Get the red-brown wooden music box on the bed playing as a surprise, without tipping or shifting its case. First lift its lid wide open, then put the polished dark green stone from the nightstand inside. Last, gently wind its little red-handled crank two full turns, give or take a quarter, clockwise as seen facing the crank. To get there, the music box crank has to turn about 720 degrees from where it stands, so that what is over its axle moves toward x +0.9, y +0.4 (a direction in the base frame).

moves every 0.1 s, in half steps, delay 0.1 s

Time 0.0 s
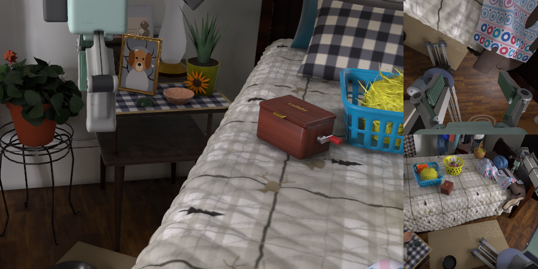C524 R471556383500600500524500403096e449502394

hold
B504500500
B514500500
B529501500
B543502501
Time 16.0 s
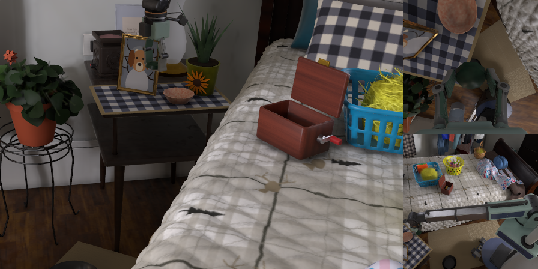C524 R476627650503600503561500421058e461564628

R570464384503500493500
R569466383503500493500
R569468383503500493500
R569468383504500495500
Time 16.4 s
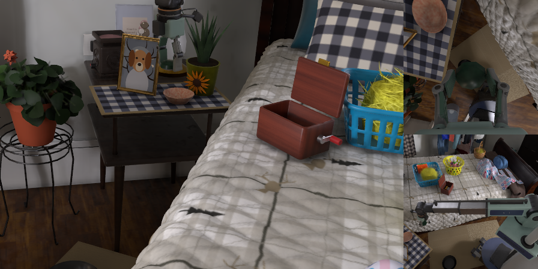C524 R488620631507600505561500421058e468558610

R570468384504500495500
R569468383504500495500
R569468383503500493500
R569468383503500493500
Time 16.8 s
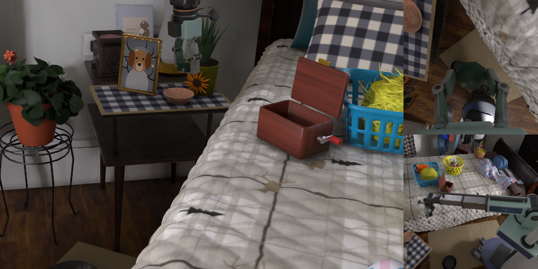C524 R499615612509599508561501421058e476553591

R570468384503500493500
R570468384503500493500
R570468384
R569468383504500495500
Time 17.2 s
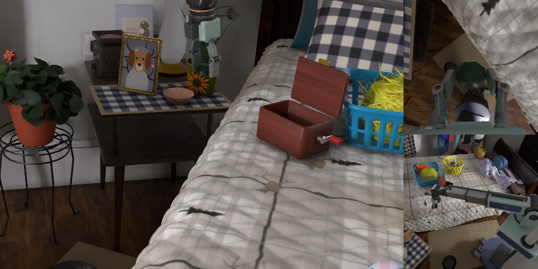C524 R510610593513599510561500421058e483549572

R570468382504500495500
R571468383503500493500
R572470385503500493500
R576476387503500493500
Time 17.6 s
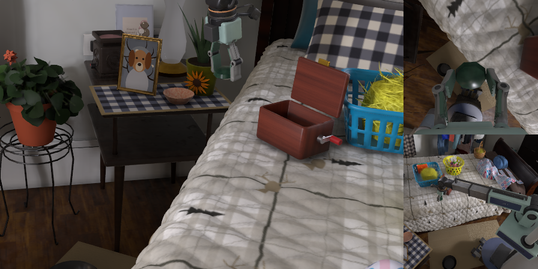C524 R522605573515598513561501421058e492545554

R581482387
R587488390504502495500
R590492395503502493500
R593498403503500493500
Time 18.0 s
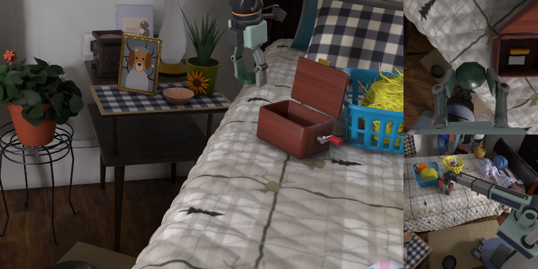C524 R535601555518597514561501421058e502542537

R591502411501500494500
R586508421502500496500
R575508435
R549506458
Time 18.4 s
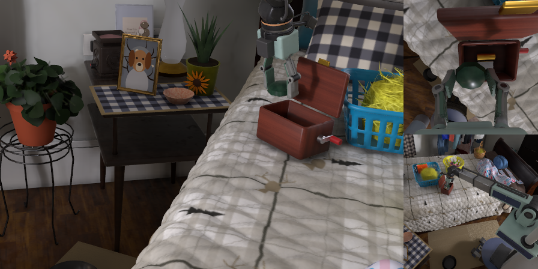C524 R550601539521596516561500421058e514543524

hold
R507500493
R501500497
hold
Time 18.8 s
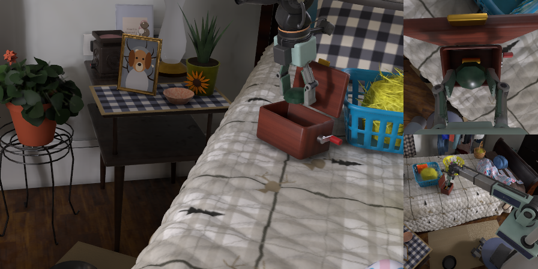C524 R556602534521596517561500421058e520544519

hold
hold
R501520502
R501538502
R501554502
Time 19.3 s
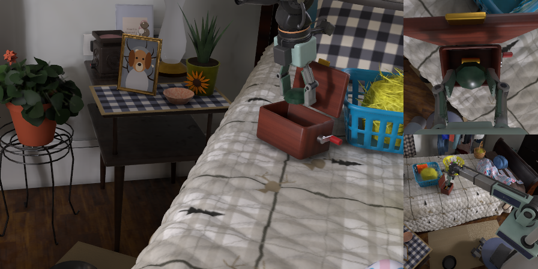C524 R556603534521596516561500421058e520544519

R500556500
R500552500
R500546500
R500538500
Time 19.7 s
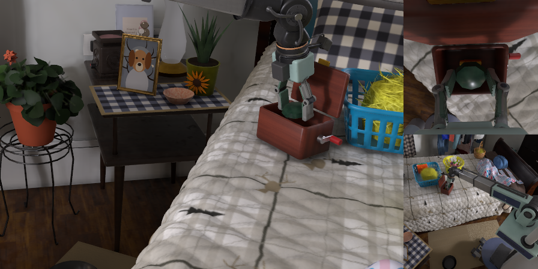C524 R556612534521596516561500421058e520552519

R500530500
R500520500
R500514500500500500512
hold
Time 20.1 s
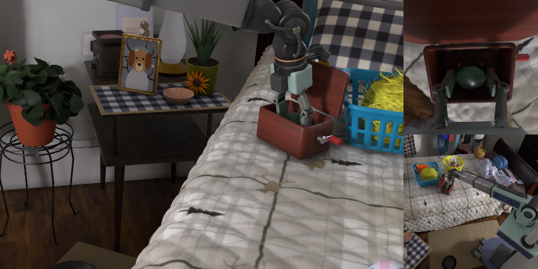C524 R556617534521596516561500421058e520557519

hold
hold
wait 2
R500476500500496500500
R500452500499490498500
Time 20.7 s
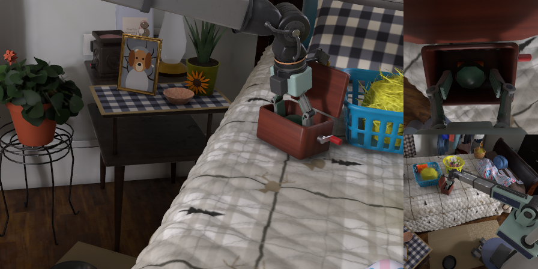C524 R556618534521596516561500421070e520558519

R500440500499478494500
R500444500498466492496
R502452499498458489500
R504456495497454488491
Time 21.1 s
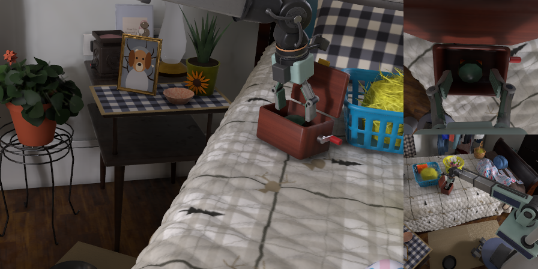C524 R556610534522596518568498427070e520551518

R508460490497452488500
R513464483497452488494
R518474475497452488500
R520482471498452489495
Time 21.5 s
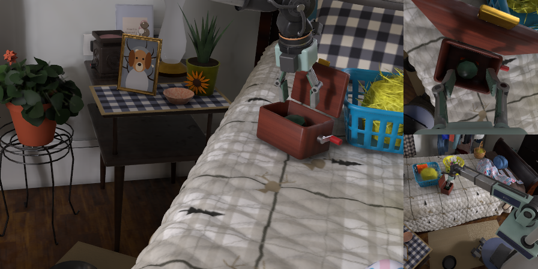C524 R557603533523595522585492448055e520546515

R522488467498452489500
R524492466498452489495
R526496465497452488500
R527496464497452488494
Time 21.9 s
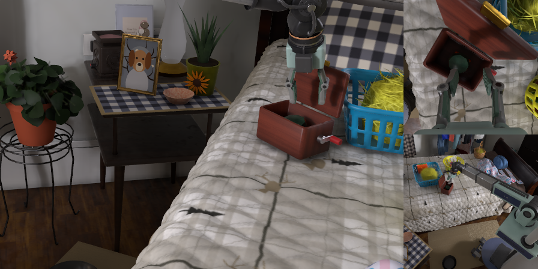C524 R561601528522594528595486473044e524544508

R526498465497452488500
R526500465497452488495
R526504465497452488500
R527506467497452488495
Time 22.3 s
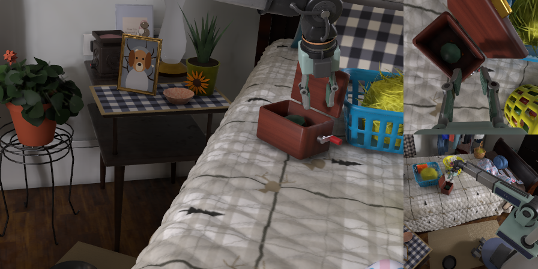C524 R565600522520593532598479500033e529544501

R528510469497452488500
R529514471498452489497
R526520474498452489500
R526524477498452489500
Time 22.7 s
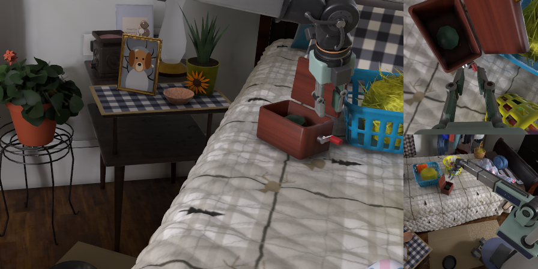C524 R569602517517592536592472527024e535546495

R524528483497452488500
R522530486497454488500
R516524492499468491500
R510514496500482496500
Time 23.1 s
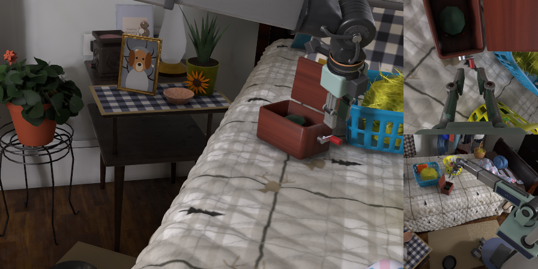C524 R574606513513591539580467551024e542550490

hold
R500500500
hold
hold
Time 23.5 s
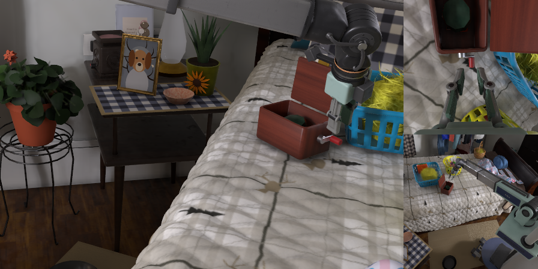C524 R575608513512591539575466557024e544552489

hold
R501516506
R501532513
R502544518
R504544518
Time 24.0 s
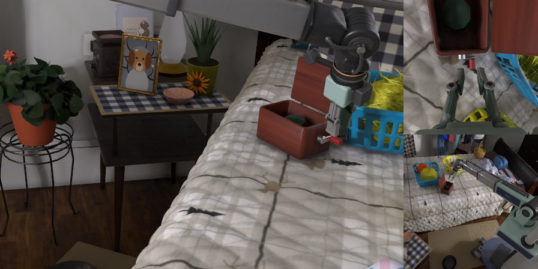C524 R575611514512591539575466557024e544553490

R502538515
R503532512
R500528507498500504500
R499526503494500506500
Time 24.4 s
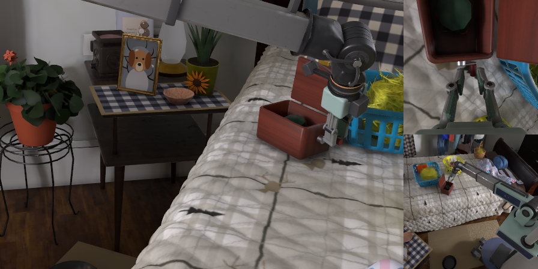C524 R575617517512591539575466557025e544559492

R498526501494500509500
R497526499492500510500
R495526496493500511500
R492524495492500510500
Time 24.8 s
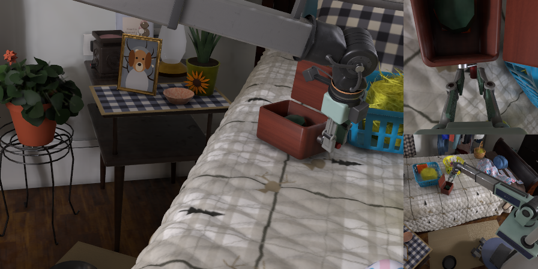C524 R575621517507593536576471558025e546562494

R491522494492500510500
R490520492492500510500
R490518492492500510500
R490516492495500508500
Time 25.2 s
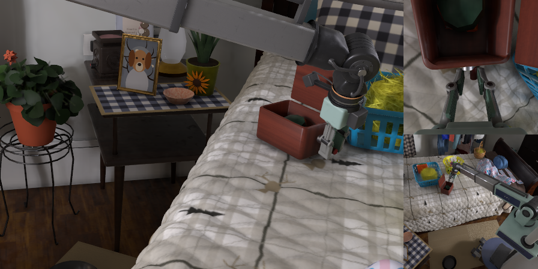C524 R574624516502595532577478559025e548564496

R495508496504500495500
R500500500515500482500
R501494502522500470500
R501490502525500468500
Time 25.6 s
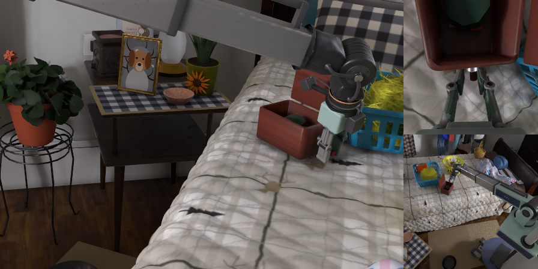C524 R573626515506594535577473559024e547566494

R500494500519500474500
R500496500
hold
hold
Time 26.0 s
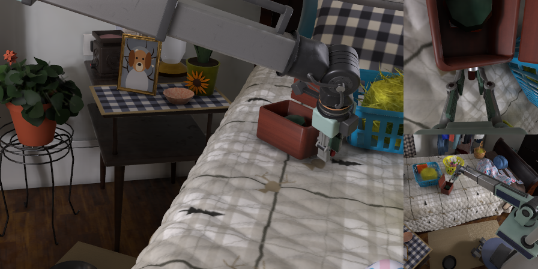C524 R573625515518588544572458555025e539568489

hold
R502500499500500500495
R503500501500500500476
hold
hold
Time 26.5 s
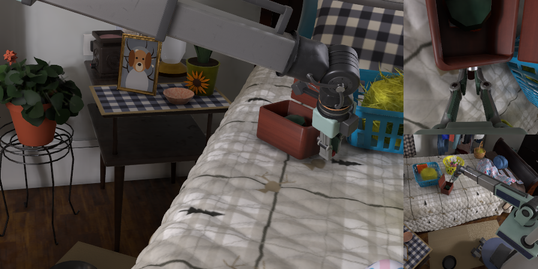C524 R573625515518588544572458555013e539568489

hold
R500500500498500504500
R499500498488500515500
R496498498478500530500
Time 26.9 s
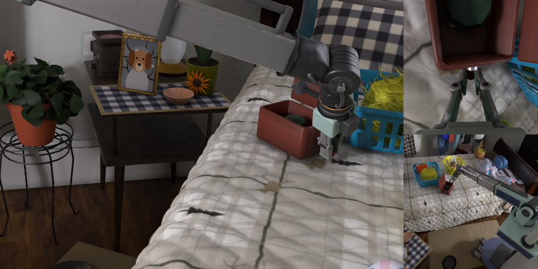C524 R573625515517588544572458555013e539568489

R496498498465500545500
R495498496457500557500
R493496497452500563500
R493496497451502565500
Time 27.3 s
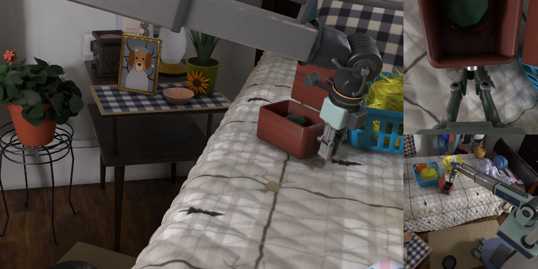C524 R573625515494596526579488561013e549565496

R493496497448502565500
R493498497450502564500
R496498498460500553500
R497500499470500539510
